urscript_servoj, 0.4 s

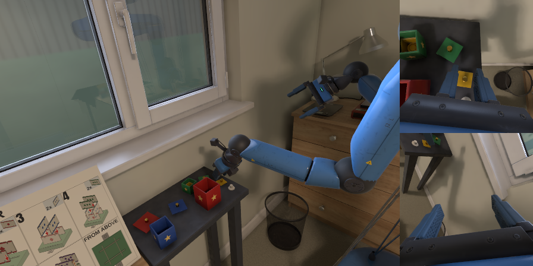R joints -31 0 135 3 -80 116, 478 35 262, 68 46 -57, 69 -11 72, 94. L joints 26 6 96 16 -71 152, 562 389 46, 58 0 -82, -1 -100 0, 32. Torso joints 651. Base. Camera -62 825 593, 78 -46 -42, -55 -83 -11
servoj([-0.5369, -0.0001, 2.3556, 0.0534, -1.3959, 2.0249]) # right
rq_move(0) # right
servoj([0.4580, 0.1078, 1.6747, 0.2773, -1.2326, 2.6593]) # left
rq_move(168) # left
set_torso([0.651])
set_base([0.000, 0.000, 0.0000])

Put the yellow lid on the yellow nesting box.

servoj([-0.5370, -0.0007, 2.3565, 0.0533, -1.3959, 2.0250]) # right
servoj([0.4570, 0.0998, 1.6307, 0.2823, -1.1811, 2.6455]) # left
set_base([0.000, 0.000, 0.0001])
